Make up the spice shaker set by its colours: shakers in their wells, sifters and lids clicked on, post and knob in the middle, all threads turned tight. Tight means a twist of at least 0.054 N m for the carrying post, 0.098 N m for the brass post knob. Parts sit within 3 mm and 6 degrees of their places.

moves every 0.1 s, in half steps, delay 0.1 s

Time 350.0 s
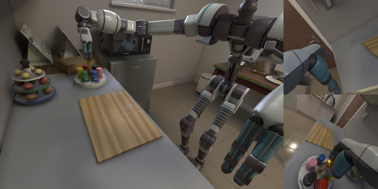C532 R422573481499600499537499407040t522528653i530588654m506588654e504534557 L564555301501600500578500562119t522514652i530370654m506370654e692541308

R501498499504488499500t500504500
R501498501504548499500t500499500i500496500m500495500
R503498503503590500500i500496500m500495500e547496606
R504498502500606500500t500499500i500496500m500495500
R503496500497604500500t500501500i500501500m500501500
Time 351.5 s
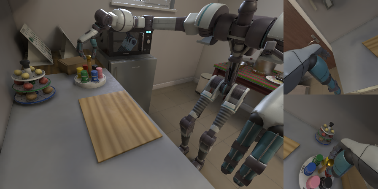C532 R422573480501600499408500461028t522533653i530581654m505581654e517525581 L564555301500600500578500562119t522514652i530370654m506370654e692541308

R499500499503602500500
R499500499503608500500
R500500500503610500500e448548400
R500500500503610500500t501512497
R500500500504586499500t500506499i499496499m500497499
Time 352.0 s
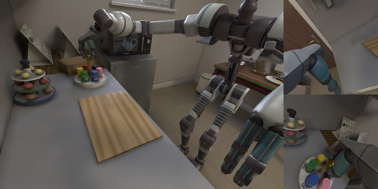C532 R421573480500600498411501546028t522533653i531582654m506581654e508535565 L564555301501600500578500562119t522514652i530370654m506370654e692541308

R501500499504546499500t499500500i499500500m500501500
Rt500499500i500501500
Rt500499500
Rt500499500i501500500m500501500
R500500500500498500500t500498500i500501500
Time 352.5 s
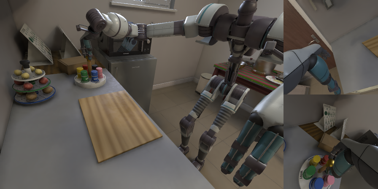C532 R421573480500600500435500576032t522531653i530584655m506583655e503539553 L564555301500600500578500562119t522514652i530370654m506370654e692541308

Rt500497500i500503500m500503500
hold
Rt500499500
Rm500502500
R500500500500496500500i499501500
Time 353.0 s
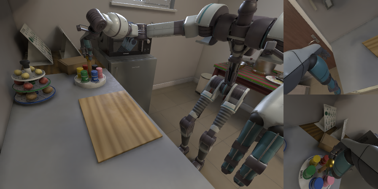C532 R421573480500600500434500575037t521529653i531587655m506586655e504539553 L564555301500600500578500562119t522514652i530370654m506370654e692541308

R500500500500484500500
R500500500500448500500
R500500500500414500500e535462585
R503498503500396500500
R506498503497392500500
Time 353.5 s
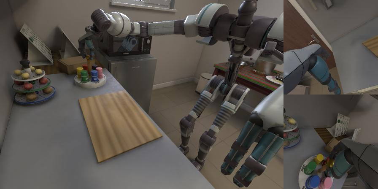C532 R421573480500600501409500542039t521529653i530588655m506588655e507536562 L564555301500600500578500562119t522514652i530370654m506370654e692541308

R504500502497392500500
R501498499496396501500e541448571
R500498500496406501500
R500496503494416500500
R500500503496422498500
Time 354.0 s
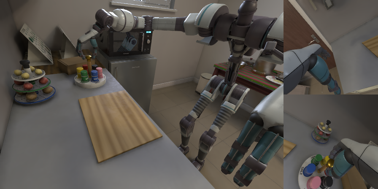C532 R422573480500600502410501457039t521529653i530588655m506588655e517525580 L564556301500600500578500562119t522514652i530370654m506370654e692541308

R499500501496422498500
R499500501497422500500
R500500500497422500500
R500500500499420499500e470514459
R500500500500416497500
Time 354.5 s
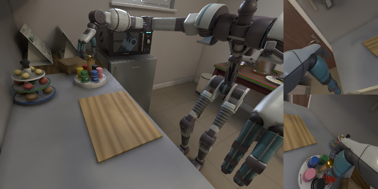C532 R422573480499600500457500410039t521529653i530588655m506588655e516526579 L564555301500600500578500562119t522514652i530370654m506370654e692541308

R499498501499408499500
R500502500500398497500
R499502501501392499500
R499500499501394499500i500499500m500498500e437508370
R500498497501424499500t500504500i500495500m500495500
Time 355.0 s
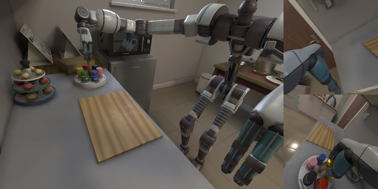C532 R422573481499600499539500408039t521529653i530588655m506588655e505533559 L564555301501600500578500562119t522514652i530370654m506370654e692541308

Rm500494500
R503498500504524499500t500504500i500495500m500494500
R501500501503574497500t500499500i500495500m500494500
R503500503501602499500t500499500i500498500m500494500
R503498500499608501500t501503499i500498499m500499499e562474623
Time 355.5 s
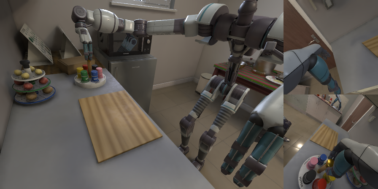C532 R422573480501600501532501405031t521529653i530582655m506580655e503533554 L564556301500600500578500562119t522514652i530370654m506370654e692541308

R501498499499602501500t501510498i500495498m500498498
R501500499496592501500t501516497i500491498m500496498
R501500499496586501500t501516497i500490498m501494498
R501498499497582503500m501494498
R501498499499578501500i499490497m501493497
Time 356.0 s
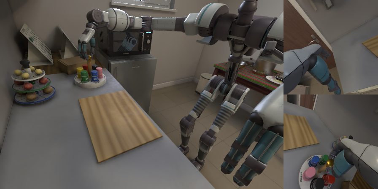C532 R422573480501600501452501412029t521532653i530581655m506581655e515526577 L564555301500600500578500562119t522514652i530370654m506370654e692541308

R500500497499576501500t502514497
R500500497499578501500
R500498497500578503500
R500500497501582501500
R500500497501590501500
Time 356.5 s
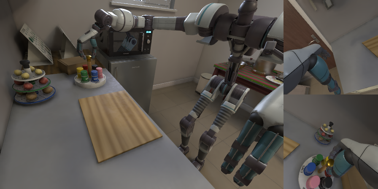C532 R422573480501600500408501462028t521532653i530581655m506580655e518523581 L564555301500600500578500562119t522514652i530370654m506370654e692541308

R500500497501598501500
R500500497501604501500
R499500499503608500500e450546408
R499500499503610500500
R500500497503592500500t501508499i500494499m500496499
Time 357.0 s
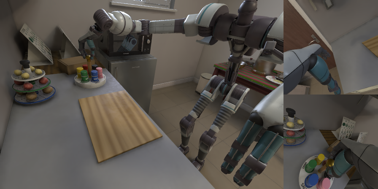C532 R421573480500600498411501546028t521532653i530581655m506580655e509532567 L564555301501600500578500562119t522514652i530370654m506370654e692541308

R500500497504552502500t500501500i500499500m500499500
Rt500499500i500501500m500501500
hold
R501500499501500499500t501499500i500501500m500501500
Ri500501500
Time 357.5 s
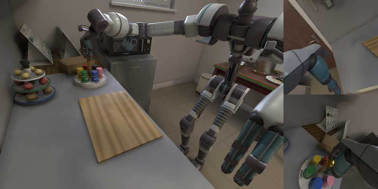C532 R421573480499600500431500572032t521531653i530584655m506583655e504537555 L564555301500600500578500562119t522514652i530370654m506370654e692541308

Rt500496500i500504500m500504500
R500500500t500497500m501504499
Rt500499500
Rm500503500
R500500500500496500500m500501500
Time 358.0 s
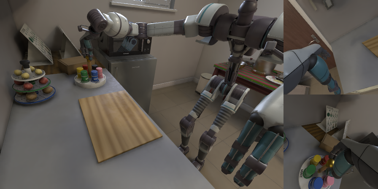C532 R421573480500600500431500572039t521528653i530588655m506587654e504537554 L564555301500600500578500562119t522514652i530370654m506370654e692541308

R500500500500488500500e504488516
R500500500500456500500
R501498501500422500500
R503498503499400501500
R504498502497394500500
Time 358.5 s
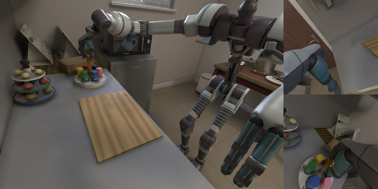C532 R421573480500600501409500542039t521528653i530588655m506588654e507534562 L564556300500600500578500562119t522514652i530370654m506370654e692541308

R504498502497396500500
R503498500497398500500e541452568
R501500501497406500500
R499498501494414500500
R500500503494420500500
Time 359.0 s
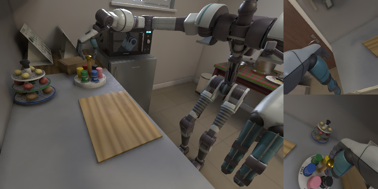C532 R422573480500600502409501457039t521528653i530588655m506588654e517524580 L564555301500600500578500562119t522514652i530370654m506370654e692541308

R499498501496422498500
R499498501497424500500
R500500500499422499500
R500502500499420499500
R499500501499416499500
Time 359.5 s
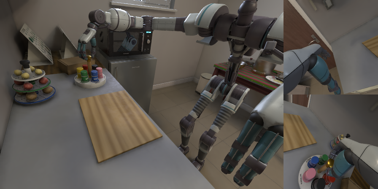C532 R422573480500600501457500410039t521528653i530588655m506588654e516525579 L564555301500600500578500562119t522514652i530370654m506370654e692541308

R499502501499408499500
R500500500501400499500e447532402
R499502499501394499500
R499500499501394499500t500501500i500498500
R500500497503422497500t500504500i500494500m499496500
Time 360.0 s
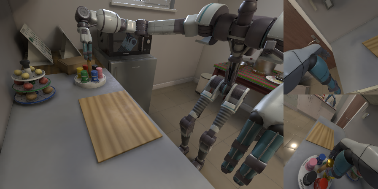C532 R422573481499600499538499407039t521528653i530588655m506588654e505533560 L564555301500600500578500562119t522514652i530370654m506370654e692541308

R500498497503462497500t500505500i500494500m499495500
R503498500503520497500t501500500i500493500m500495500e508494520
R504500502501574499500t500499500i500498500m500495500
R503498503501604499500m500495500
R501498501500610500500m500495500
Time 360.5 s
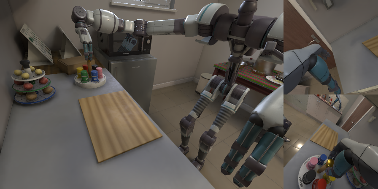C532 R422573481500600501532501405032t521529653i530582655m506581655e503533554 L564556301500600500578500562119t522514652i530370654m506370654e692541308

R501498499499602501500t500506499i500493498m500498499e558466607
R500500497497592503500t501516497i499487497m501495498
R500500500497586503500t502524493i499482494m501492496
R500498500497582503500t503526493i499482494m501491496
R500498500497580503500
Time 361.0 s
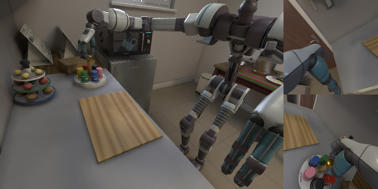C532 R422573480501600501452501412028t521532653i530580655m506580654e515527577 L564555301500600500578500562119t522514652i530370654m506370654e692541308

R501498499499576501500t503524493
R501498499499554501500
R501498499499526501500
hold
hold
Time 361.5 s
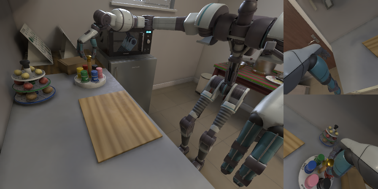C532 R422573480500600500418500442028t521532653i530580655m506581654e518524582 L564556301500600500578500562119t522514652i530370654m506370654e692541308

hold
R500498500500528500500
R501498501500550500500
R501498501501542501500
R501498501501518501500
hold
